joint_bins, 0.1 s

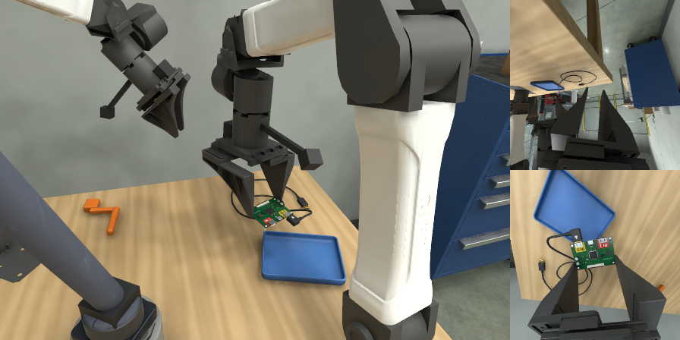R joints 48 15 97 73 87 -16, 249 -96 85, -8 -2 -100, -89 44 6, 64. L joints 15 -1 114 40 54 -65, 381 143 108, 19 -66 -73, 98 9 18, 24. Camera -188 -212 421, 81 25 -52, 33 -94 6

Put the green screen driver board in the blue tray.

134 122 138 125 133 113 184 128 128 128 128 128 128 81
